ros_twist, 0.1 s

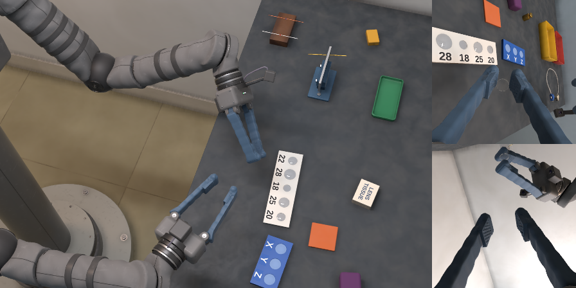R 675 54 990, 20 98 0, -98 20 0, 34. L 692 193 917, 61 -60 -52, -10 -71 70, 17. Camera 965 -454 2169, -25 44 -86, 91 42 -5

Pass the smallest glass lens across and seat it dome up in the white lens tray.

right_twist: {linear: {x: -0.013, y: -0.061, z: -0.002}, angular: {x: -0.01, y: -0.02, z: 0.07}}
right_gripper: {position: 0.074}
left_twist: {linear: {x: 0.001, y: 0.016, z: -0.065}, angular: {x: 0.72, y: -0.09, z: -0.04}}
left_gripper: {position: 0.014}
